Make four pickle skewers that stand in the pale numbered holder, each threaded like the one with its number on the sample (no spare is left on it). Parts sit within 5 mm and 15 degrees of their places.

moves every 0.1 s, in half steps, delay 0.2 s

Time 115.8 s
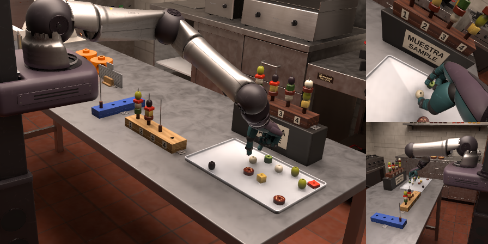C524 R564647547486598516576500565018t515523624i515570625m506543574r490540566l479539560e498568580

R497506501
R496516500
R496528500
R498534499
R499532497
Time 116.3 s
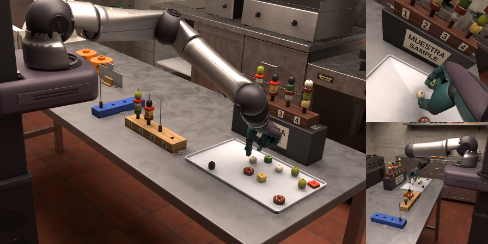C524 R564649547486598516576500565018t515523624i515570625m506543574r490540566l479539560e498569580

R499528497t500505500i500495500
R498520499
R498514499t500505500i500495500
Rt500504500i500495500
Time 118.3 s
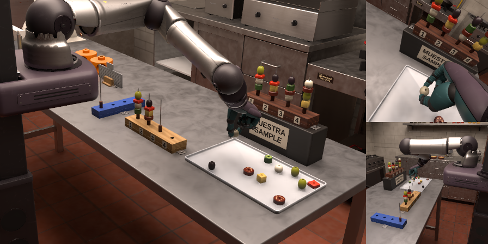C524 R545635557487598516577499564007t515530624i515562625m506544565r490541557l478541552e484560596

R368446563e382450571
R367448565e368452567
R367448565r499501499e359448559
R368454563e353450547
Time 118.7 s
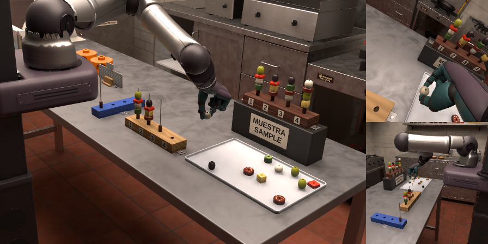C524 R524626568488598516577499564008t515530624i515562625m506545563r490542556l478542551e466552609

R374460559e349452536
R389472550e359460525
R407482541e377470514
R432492528
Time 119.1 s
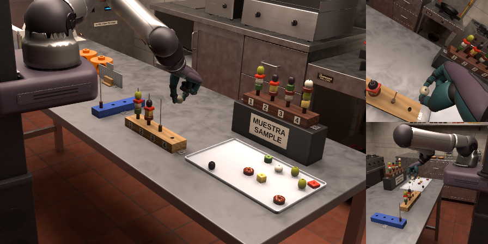C524 R504620578487598516577499564008t515530624i515562625m506545563r490543556l478542551e442544616

R454498519
R473500510
hold
R494500499
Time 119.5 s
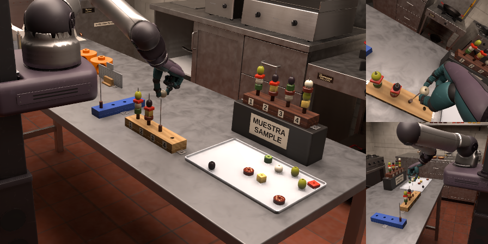C524 R495619582487598516577500564008t515530624i515562625m506545563r490543556l478542551e430541616

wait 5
R502500496
hold
hold
hold
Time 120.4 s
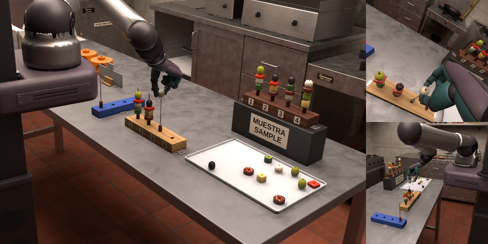C524 R494619582487598516577500564008t515530624i515562625m506545563r490543556l478542551e429541616

R499502497
R501504498
R501508498
R501512498
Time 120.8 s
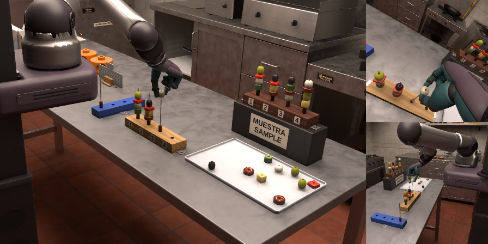C524 R494620582487598516576500564008t515530624i515562625m506545563r490543556l478542551e429541616

R499516497
R499520497
R499530497
R499542497
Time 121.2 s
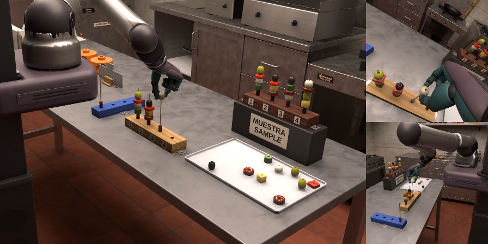C524 R495622582487598516576500564008t515530624i515562625m506545563r490543556l478542551e430543617

R499556497e514544504
R500566496
R500570496
R500568496
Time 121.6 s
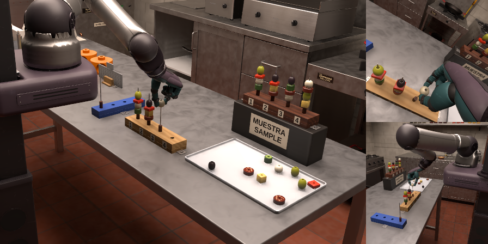C524 R495630583487598516576500565008t515530624i515562625m506545563r490543556l478542551e432549617

R499560497
R499550497
R499536497
R499524497
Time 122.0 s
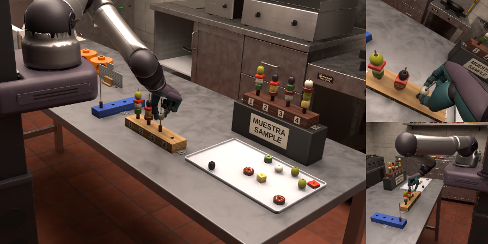C524 R495640582487598516576500564008t515530624i515562625m506545563r490543556l478542551e435555618

Rt500509498
hold
hold
hold
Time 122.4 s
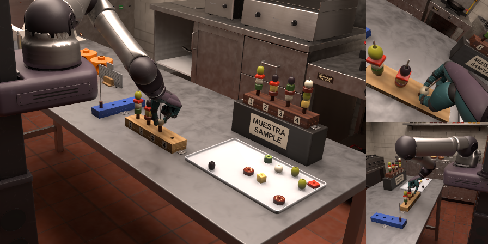C524 R495643582487598516577500564008t515530624i515562625m506545563r490543556l478542551e436557618

Rt501505499i501496499
R502498496t501500500i500499500
R506494492t500498500i500502500
R513488482t500496500i500504500
R529478465t500494500i500507500m500500502r500499502l500499501e543514493
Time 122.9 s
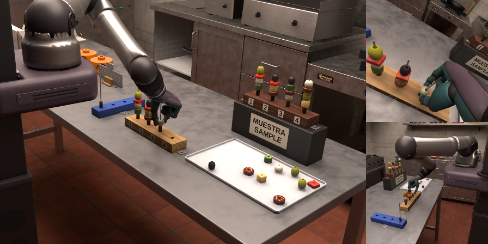C524 R495643582487598516576500564010t515529625i515563626m506545563r490543556l478542551e436557617

R548470447t500498500i500503500r501497503
R571470431t500493500i500507500m500498507r500498506l501498505
R591476421t500495500m500498508r500499504l501499504
R604482413m500499507r500500503e635532454
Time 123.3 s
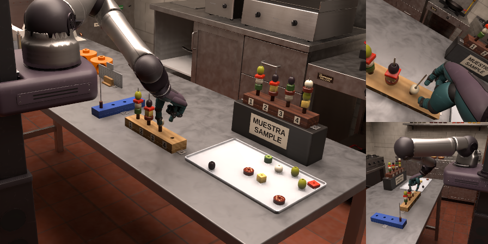C524 R501639576487598516576500564017t515524625i515569626m506544566r490540559l478540553e446559616

R611488410m500501504r500500502l500500502e636534443
R612494408m500501502r500500502e628536436
R614496409m500501502r500500502l500500502e626522426
R612500408r500500502e627492415
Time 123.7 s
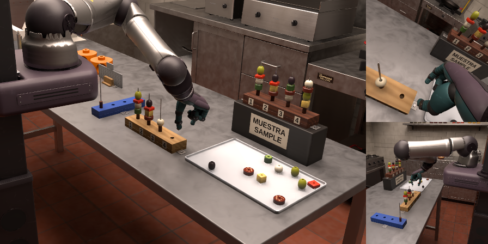C524 R519637562487598516576500564024t515520625i515574626m506543573r490540563l478539557e467565608

R614504409r500500502l500500502
R614506409r500500502
R613512411e595512403
R606520417l501500501e581524405
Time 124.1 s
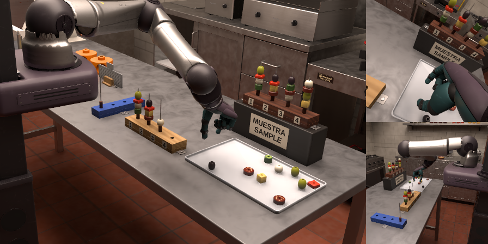C524 R537638548486598516576500565024t515520625i515574626m506544574r490540565l478539559e487564594

R599528422e568528410
R580534436e555526419
R562540451e538528436
R538538469
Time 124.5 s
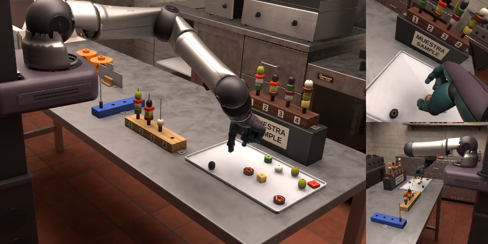C524 R553642536486598516576500565024t515520625i515574626m506544574r490540566l479539560e499568579

R521530483
R508518493
hold
hold
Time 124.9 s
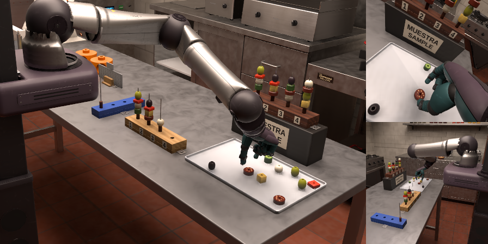C524 R559647532486598516576500565024t515520625i515574626m506544574r490540566l479539560e502571573

R498500499
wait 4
R497498501
hold
hold
R497508501
R497518501
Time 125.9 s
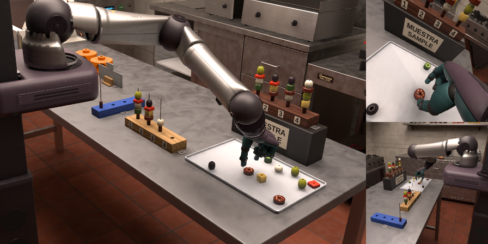C524 R559648532487598516577500564024t515520625i515574626m506544574r490540566l479539560e502571573

R497528501
R498532499
R496532498
R496528498t500506500i499494500
